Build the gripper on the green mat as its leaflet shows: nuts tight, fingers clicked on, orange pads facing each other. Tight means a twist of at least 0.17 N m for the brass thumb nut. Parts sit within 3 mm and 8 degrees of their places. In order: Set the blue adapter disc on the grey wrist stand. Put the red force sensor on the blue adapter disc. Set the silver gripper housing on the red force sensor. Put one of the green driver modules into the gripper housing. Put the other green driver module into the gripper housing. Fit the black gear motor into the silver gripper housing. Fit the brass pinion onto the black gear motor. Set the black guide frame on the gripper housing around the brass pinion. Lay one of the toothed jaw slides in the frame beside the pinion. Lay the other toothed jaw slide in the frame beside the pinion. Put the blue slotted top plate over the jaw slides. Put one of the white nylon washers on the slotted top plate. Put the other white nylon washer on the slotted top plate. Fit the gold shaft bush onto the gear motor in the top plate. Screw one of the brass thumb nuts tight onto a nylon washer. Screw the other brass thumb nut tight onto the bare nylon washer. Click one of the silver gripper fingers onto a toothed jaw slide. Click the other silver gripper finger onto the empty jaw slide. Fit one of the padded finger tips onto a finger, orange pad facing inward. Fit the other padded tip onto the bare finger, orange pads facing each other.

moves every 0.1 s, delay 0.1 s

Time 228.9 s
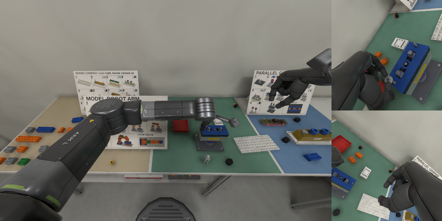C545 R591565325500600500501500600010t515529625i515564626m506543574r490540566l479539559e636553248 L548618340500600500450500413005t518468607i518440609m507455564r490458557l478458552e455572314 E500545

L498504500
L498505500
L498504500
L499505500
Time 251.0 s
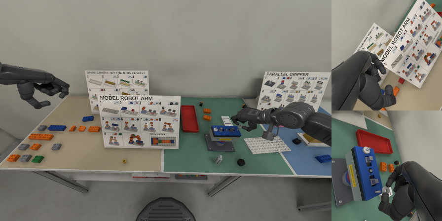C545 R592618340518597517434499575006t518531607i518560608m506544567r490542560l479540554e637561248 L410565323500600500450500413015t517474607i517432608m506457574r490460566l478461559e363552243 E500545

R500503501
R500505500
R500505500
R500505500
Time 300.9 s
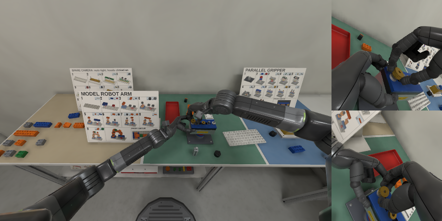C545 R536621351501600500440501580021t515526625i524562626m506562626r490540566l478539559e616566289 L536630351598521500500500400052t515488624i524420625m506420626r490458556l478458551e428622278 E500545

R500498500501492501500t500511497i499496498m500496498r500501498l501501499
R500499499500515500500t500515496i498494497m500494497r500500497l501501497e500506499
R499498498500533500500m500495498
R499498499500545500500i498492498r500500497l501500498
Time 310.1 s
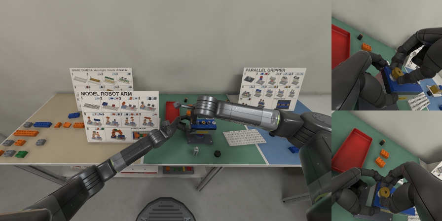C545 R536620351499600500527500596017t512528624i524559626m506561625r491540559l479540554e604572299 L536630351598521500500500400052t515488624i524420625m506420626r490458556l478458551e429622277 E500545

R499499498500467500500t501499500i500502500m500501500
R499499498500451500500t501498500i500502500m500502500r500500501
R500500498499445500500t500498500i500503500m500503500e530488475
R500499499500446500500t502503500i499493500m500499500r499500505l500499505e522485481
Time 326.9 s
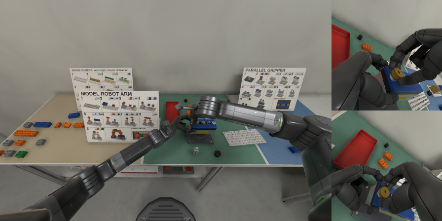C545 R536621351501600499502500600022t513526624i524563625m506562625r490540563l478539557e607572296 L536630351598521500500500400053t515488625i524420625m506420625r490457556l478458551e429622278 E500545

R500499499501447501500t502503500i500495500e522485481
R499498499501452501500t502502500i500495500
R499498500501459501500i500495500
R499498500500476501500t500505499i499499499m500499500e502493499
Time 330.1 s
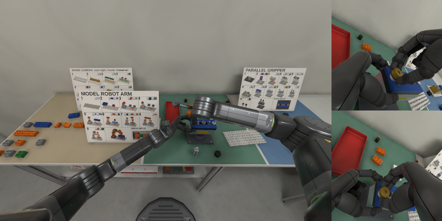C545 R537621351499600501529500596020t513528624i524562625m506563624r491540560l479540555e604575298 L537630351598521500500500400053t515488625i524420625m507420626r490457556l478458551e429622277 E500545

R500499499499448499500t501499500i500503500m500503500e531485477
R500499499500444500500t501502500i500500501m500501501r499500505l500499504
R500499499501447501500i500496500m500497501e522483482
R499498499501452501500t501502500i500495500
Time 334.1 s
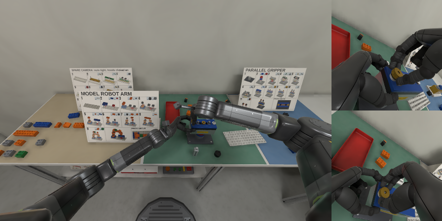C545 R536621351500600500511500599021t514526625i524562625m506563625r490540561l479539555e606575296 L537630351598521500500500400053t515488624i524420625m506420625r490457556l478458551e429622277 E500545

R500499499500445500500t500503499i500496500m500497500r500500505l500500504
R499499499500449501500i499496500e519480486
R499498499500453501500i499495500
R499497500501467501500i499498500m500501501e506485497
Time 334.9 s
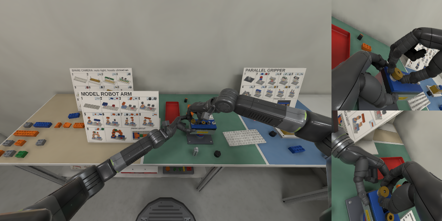C545 R537621351500600500435500576018t515528624i524561625m506561624r490540564l479539558e617567288 L536630351598521500500500400053t515488624i524420625m506420625r490457556l478458551e428622278 E500545

R499499499500549500500t501509498m500497499r500500497l501501497
R499499500500553500500t502511498i499493498e477509521
R499499500500556500500t502512497i499492497m500496498r500500497l500500498
R498498499500551499500t502514496m500495498r500500497l500500498
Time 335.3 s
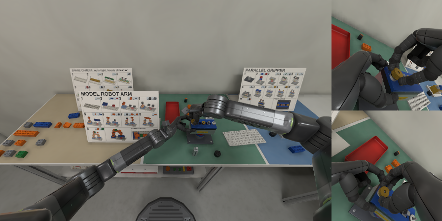C545 R537621351500600500496500600018t514528624i524561626m506561624r491540561l479540555e612570293 L536630351598521500500500400053t515488624i524420625m506420625r490457556l478458551e428622278 E500545

R498498499501534499500l500500498
Rt504514496r499501498l500501498
hold
hold
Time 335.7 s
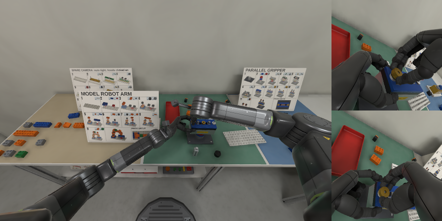C545 R537621351500600501535499594017t513529624i524560625m506561624r490540558l479540552e603574299 L537630351598521500500500400053t515488624i524420625m506420625r490457556l478458551e429622277 E500545

R499498499499497500500t503510498i499495499m500496499r500501499
R499498499499491500500t500503500i500498500m500499500r501500500
R499499499500474500500t499499500i500501500m500501500e520491487
R499499499500457500500t499499500m500502500r500499501
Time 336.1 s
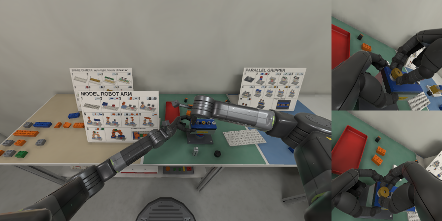C545 R537621351500600500527500596018t513527625i525561626m506561625r491541557l479541552e603573299 L536630351598521500500500400053t515488624i524420625m506420625r490457556l478458551e429622278 E500545

R500499498500447500500t499499500i500502500m500502500
R500499499500445500500t502503500i499496500r499500508l500498508
R500499499500449501500i499495500e519483484
R499499499500453501500i499499499l500499506
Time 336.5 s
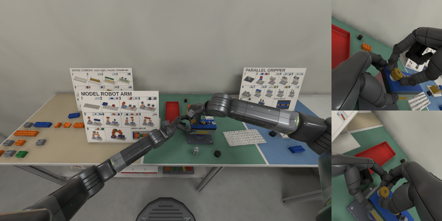C545 R536621351501600500459501591021t514527625i525561626m506563625r490540562l479539556e614569291 L536630351598521500500500400053t515488624i524420625m506420625r490457556l478458551e428622278 E500545

R499498500500465501500t500509498i499497498m500498499l500501501
R499499500501484501500t500514496i498494497m500495498r500500497l501501498
R500499499500506501500t499517495i499492498m500494498
R500499498500527500500l501500497e498511500
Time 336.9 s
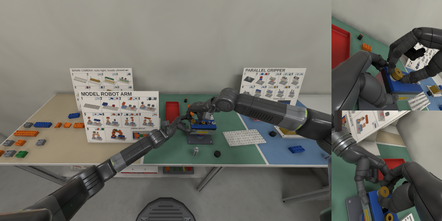C545 R536621351500600500429500570018t516528625i524561625m506561624r490540564l479539558e617565289 L536631351598521500500500400053t515488624i524420625m506420625r490457556l478458551e428622278 E500545

R499499499500541500500t499515496i499492498r500500497
R499499500500549500500l500500498
R499499500500553500500t503514496r500500497l500500498
R499499500500555500500r500501497l500501498
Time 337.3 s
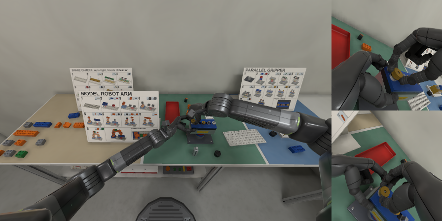C545 R536621351500600500475500597017t512529624i525560625m506562624r490540561l479540555e614569290 L536630351598521500500500400053t515488624i524420625m506420625r490457556l478458551e429622278 E500545

R499498500501553499500t503511497i499495498m500496498r500500498e465510527
R499498499501532499500t501504499i500498499m500499499r500500501l500500501
R499498499500507499500t500499500i500501500m500501500
R500499499499478499500i500502500m500501500
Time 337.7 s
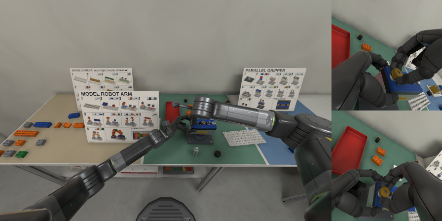C545 R537621351500600501531499595018t512528624i525560625m506562624r490540560l478540554e604573299 L537631351598521500500500400053t515488624i524420625m506420625r490457556l478458551e429622277 E500545

R500499499499458500500t500499500i500503500m500502500
R500499498500447500500t500499500i500503500m500503500
R500499499500444500500t503502500i499497500m500499501r500500506l501499504e528486477
R499498499500448501500t503502500i499495500m500497501e519482485
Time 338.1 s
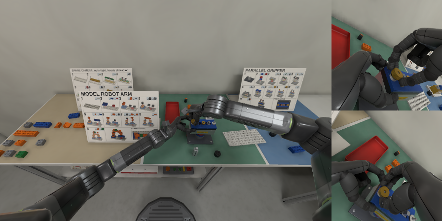C545 R536621351501600500477501597023t512526624i525563625m506565624r490540561l478540555e611571293 L536631351598521500500500400053t515488624i524420625m506420625r490457556l478458551e428622278 E500545

R499498500500453501500
R499498500501465502500i499500500m500495500l500500501
R499499499501483501500m500495500
R499499498500505501500m500495500
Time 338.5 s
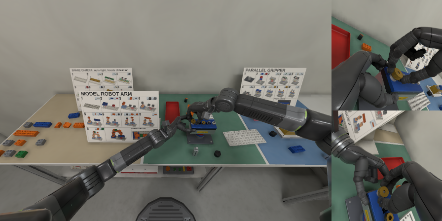C545 R537621351500600500428500570020t516526625i524562626m506560626r490540566l479539559e617566289 L536630351598521500500500400053t515488624i524420625m506420625r490457556l478458551e429622277 E500545

R499499498499526500500t500506499i500495499m500499499r500500499e497509501
R499500498499541500500t500511497i499492498m500497497r500500497l500501498
R499500499500550500500t501513497i499492498m499495497l501500497
R499499499501554500500t502513497i499492498m499493497r500500497l501500497
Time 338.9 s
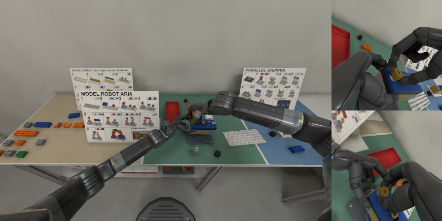C545 R537621351500600499459501591018t514528624i524561626m507561625r490540564l479539558e616569289 L536630351598521500500500400053t515488624i524420625m506420625r490457556l478458551e429622277 E500545

R499499499501556499500t503514496i499492497r500500497l501501497
R498499499500553499500t503515496i498492497m500493497r500500497l501500498e464511528
R498498499500535499500r500500497l500500498
R498498499r500500497l500500498
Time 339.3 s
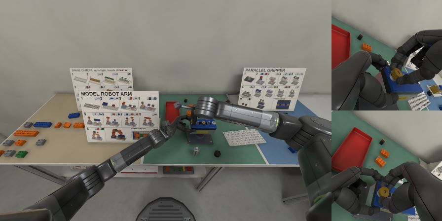C545 R537621351500600500528500596017t514528624i524560625m506560625r490540561l479540555e605574297 L536630351598521500500500400053t515488624i524420625m506420625r490457556l478458551e429622278 E500545

R498498499500503499500l500500498
Rr500501497l500501498
hold
R498498499500499500500t502508499i500496499m500496499r500500499
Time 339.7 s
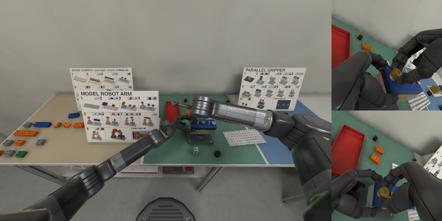C545 R537621351500600500534500594017t514528624i523561625m506560625r490541558l479540552e602574299 L536630351598521500500500400053t515488624i524420625m506420625r490457556l478458551e428622278 E500545

R498498499500496500500t501500500i501500500m500499500r500499501l500499501
R498499499500484500500t500499500i500501500m500501500
R498499499500465500500t500499500i499502500m500502500r500500501
R499499498500451500500t500498500i499503500m500502500
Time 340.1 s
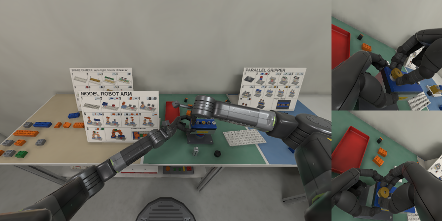C545 R536621351501600500521500598020t514526625i524561626m506561626r491540558l478539553e604574298 L536630351598521500500500400053t515488624i524420625m506420625r490457556l478458551e429622277 E500545

R500499498500445501500t500498500i500503500m500503500e530487475
R500499499500447501500t501503500i500494500m500499500r499500508l500500507e525482480
R500498500500451501500i500495500
R499498500501458501500t501503500i500494500m500499500
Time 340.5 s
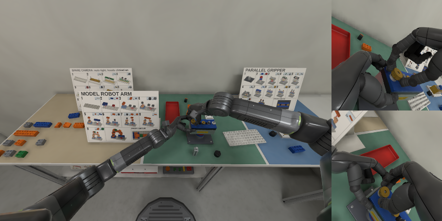C545 R536621351501600500451501587022t514526625i524562626m506563626r490540563l478539557e615569290 L536630351598521500500500400053t515488624i524420625m506420625r490457556l478458551e428622278 E500545

R499498500501474501500t500507499i500497499m500498499r500501501l501500501e504493497
R500498499500494501500t500512497i499495498m500495498r500501498l501500498
R500499499499518500500t500518495i499494497m500493497r500500497e499509499
R500500499500536500500t500516495i498493497r500500497l501500497
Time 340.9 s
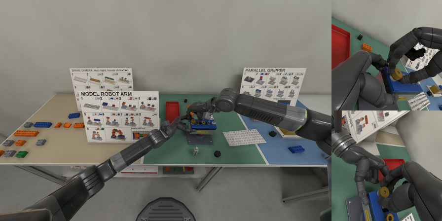C545 R536621351500600500430500572018t516528625i524561626m506561625r490541565l479539559e617566288 L536631351598521500500500400053t515488624i524420625m506420625r490457556l478458551e429622277 E500545

R499499499500548500500t500510497i499495498m500496498r500500497
R499498499500553500500t501511497i499494498m499495498r500500497l501500497
R499499500500555499500t501513497i499493498r500500497
R499499500501555499500m499494498l500500498 Lt500485499m500505500
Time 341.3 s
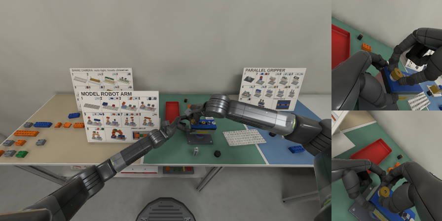C545 R536621351499600499487500599017t514529624i524560625m506562625r490540561l479539555e613571291 L536630351598521500500500400053t515488624i524420625m506420625r490457556l478458551e429622278 E500545

R499498499501541499500t501507498i499497499m500497499r500500499l500501500e471507522
R499498499500518499500t501500500i500501500m501500500r500500502l500500501
R500498499499489499500t501499500i500502500m501501500r500500502
R500499499499464500500t501499500i500503500m500502500
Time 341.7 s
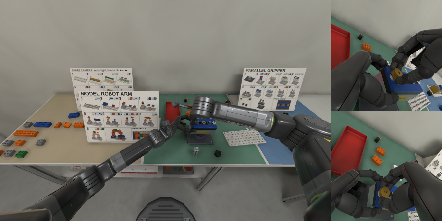C545 R536621351500600500530500595019t513527625i524561625m506562625r490540561l479540555e603575298 L537630351598521500500500400053t515488625i524420625m506420626r490457556l478458551e429622277 E500545

R500499498500450500500t501498500i500503500m500503500
R500499498500445500500t501501500i500501500m500501500r500500502l500500502e530485476
R499499499500446501500t501503500i500495500m500495500r500500504l500500504
R499498500500451501500m500495500e514484489
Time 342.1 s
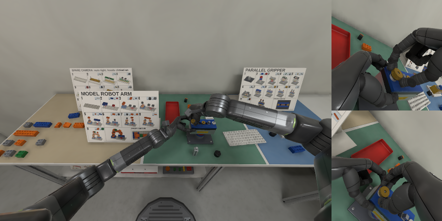C545 R536621351501600499466501594023t515526625i524563625m507564625r490540563l479539557e613571291 L536630351598521500500500400053t515488625i524420625m506420626r490457556l478458551e428622278 E500545

R499498500501458501500i500494500m500495500
R499498499501476501500t499507499i499498499m500499499
R499499499500496501500t499513497i498496498m500498498r500501498l500500498
R499499498500520501500t500518495i498494497m499496497r500500497e499509499
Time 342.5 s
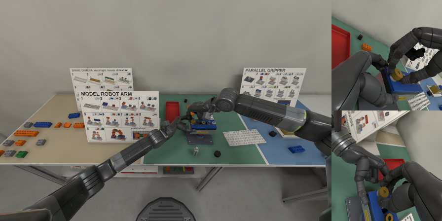C545 R536621351501600500428500569019t516527625i524561626m507561626r490540566l479539559e617567288 L536630351598521500500500400053t515488625i524420625m506420626r490457556l478458551e429622277 E500545

R499499499500537500500i499492497m499494497l501500497
R499499499500548500500i499491497m499493497r500500497
R499498500500553500500r500500497l501501498
R499498500501555500500l501500498
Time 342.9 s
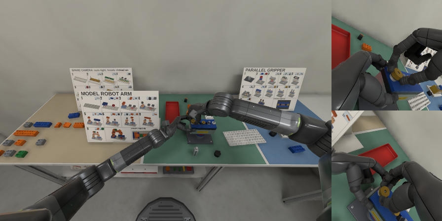C545 R536621351500600499470501595017t513530624i524561625m506561625r490540562l479539556e615570290 L536630351598521500500500400053t515488625i524420625m506420626r490457556l478458551e428622278 E500545

R499498500501556499500t504515496r500500497l500500498
R499498499501541499500
R499498499500521499500t506515496r500501497l500500498
hold
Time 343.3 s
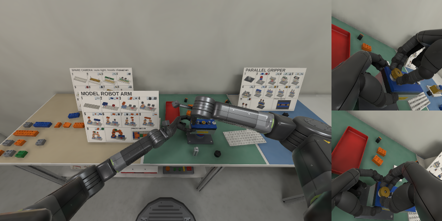C545 R537621351500600501532499595016t511529624i524560625m506562625r490540559l479540554e604576298 L537630351598521500500500400053t515488625i524420625m506420626r490457556l478458551e429622278 E500545

hold
R499498499500498500500t507514496i498494498l500501499
R498497499500494500500t503506499i499497499m500497499
R499494499500490500500t499500500i500501500m500501500l500500501e507492497
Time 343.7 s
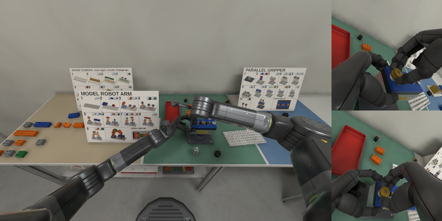C545 R536621351500600500532500595017t512529624i524560625m506562625r490541557l479540552e602576299 L536630351598521500500500400053t515488625i524420625m506420626r490457556l478458551e429622278 E500545

R499490499500487500500t500499500l500499501
R499486499500486500500t500499500i500501500m500502500
R499485499500487500500t500498500i500502500m500502500
R500490499500491500500t501496500i500507500m500505500r500500502l501500502
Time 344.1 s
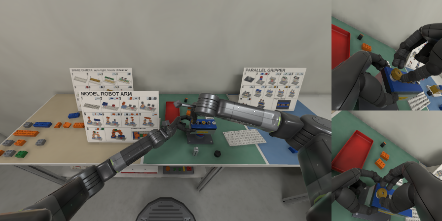C545 R536617351500600500515500599020t511528624i524561625m506563625r490541557l478540553e606573297 L536630351598521500500500400053t515488625i524420625m506420626r490457556l478458551e429622278 E500545

R499495499t502495500i500509500m500507500r500498503l500500503
Rt503496500r500499506l500500503
Rt502498500l500500503
Rt502500500l500500503
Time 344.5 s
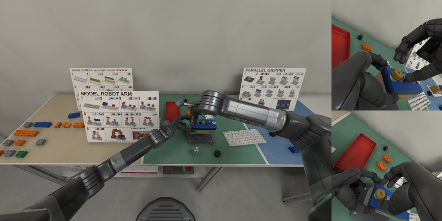C545 R536616351500600500510500600033t514523625i524570625m506570625r491539562l478539556e607572296 L536630351598521500500500400053t515488625i524420625m506420626r490457556l478458551e429622278 E500545

Ri499500500m501500500r500500502
Rr500500502
R500500498l501500501
hold
hold
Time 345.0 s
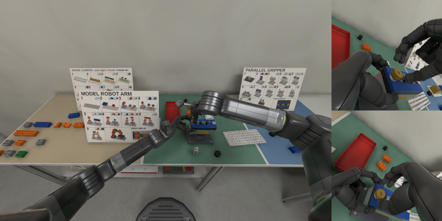C545 R536616351500600500510500600033t515523624i523570625m507571625r490540565l479539559e607572296 L536630351598521500500500400053t515488625i524420625m506420626r490457556l478458551e429622278 E500545

hold
Ri500501500
Rt500496501i500506502m499496498
Rt500486502i498517503m498483487
Rt500474500i496527500m499474468
Rt500471498i495527497m500478458
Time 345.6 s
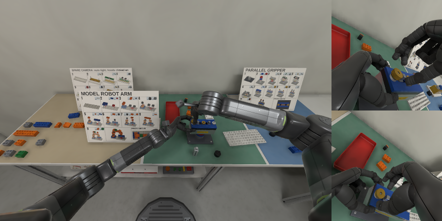C545 R536616351500600500510500600041t515514626i523583628m505559617r490540565l479539559e608572296 L536630351598521500500500400053t515488625i524420625m506420626r490457556l478458551e429622278 E500545

Rt500478497i494518496m501490468
Rm501500483
Ri497502499m501500492
Rm500500495
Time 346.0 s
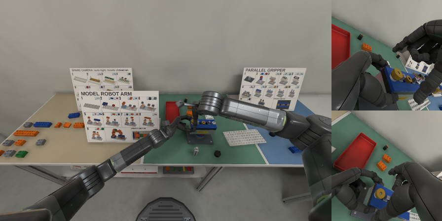C545 R536616351500600500510500600071t515489623i516605624m506544578r490540565l479539559e608572296 L536630351598521500500500400053t515488625i524420625m506420626r490457556l478458551e429622278 E500545

Rt500503501i499499500
R499499499500498500500t500510501i499494501m500500499 Lt502473495i499516497m500512497l500500501
R499499499500494500500t500515501i500489501 Lt503459488i498523495m500519494r500500501
R499499499500491500500t500513500i500490500 Lt504457487i498524494m499520494
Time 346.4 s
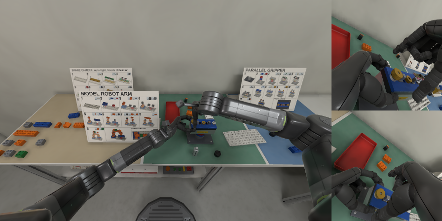C545 R536616351500600500508500600061t515495625i515598626m506543574r490540565l479539559e608572296 L536630351598521500500500400052t515488625i524421625m507421626r490457556l478458551e429622278 E500545

R499499499500490500500t500510500 Lt504456486i498525494m499521494r500500499
R499499499500490500500t500512500i500493499
R500499499500490500500t500514500i500489500 Ll500500499
R499498499500490500500t500512500i500488500
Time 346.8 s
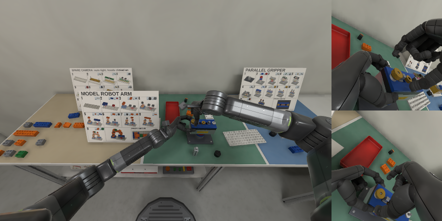C545 R536616351500600500495500600040t515510625i515587625m506543574r490540565l479539559e610572294 L536630351598521500500500400051t515487625i524421625m506421626r490457556l478458551e429622278 E500545

R499498499500490500500t500510500i500488500
R499498499501490500500t500499500i500496500
R500499499501490500500t501509498i501489498m500500499r500501499l500500499
R499499499500490500500t500499500i500497500m500500501r500500501l500500501
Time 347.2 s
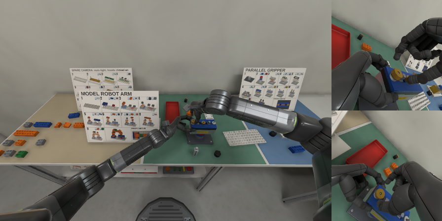C545 R536616351500600501481500598025t515519625i515575625m506543574r490540565l479539559e612571292 L536630351598521500500500400051t515487625i524421625m506421626r490457556l478458551e429622278 E500545

R499499499500490500500t500503500i500496500m500500501 Lt504458487m499520494
R499498499500490500500t501509499i501491499m500500499r499500500l500499500e506493496
R499499499500490500500t502527492i503474492m500500497r500500497l500500497
R499499499500490500500t500504499i500496499m500500499r500501500l500500499
